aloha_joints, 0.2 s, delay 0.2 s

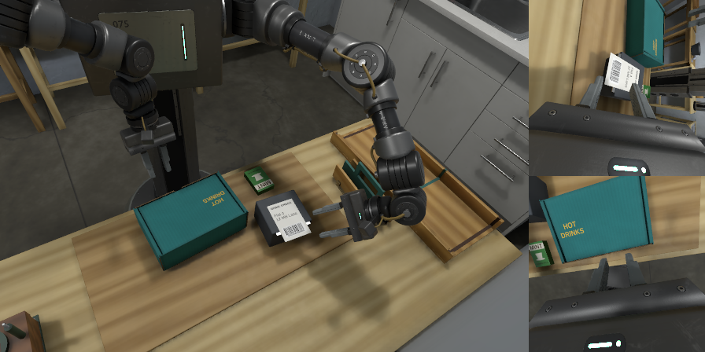R joints 123 -4 -114 136 -58 -10 26, 378 -29 181, 30 10 -95, 33 -95 1, 30. L joints 99 34 -145 53 -22 83 -104, 588 338 139, -31 -70 -64, -83 -13 54, 48. Torso joints 722. Base. Camera 970 20 871, -59 23 -78, 26 96 9
[1.732, 0.588, -2.533, 0.928, -0.386, 1.453, -1.816, 0.43, 2.145, -0.063, -1.986, 2.366, -1.005, -0.172, 0.447, 0.28, 0.722, 0.000, 0.000, 0.000]

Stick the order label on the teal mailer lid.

[1.711, 0.587, -2.506, 0.958, -0.388, 1.406, -1.810, 0.43, 2.145, -0.063, -1.986, 2.367, -1.005, -0.173, 0.447, 0.28, 0.722, 0.000, 0.000, 0.000]
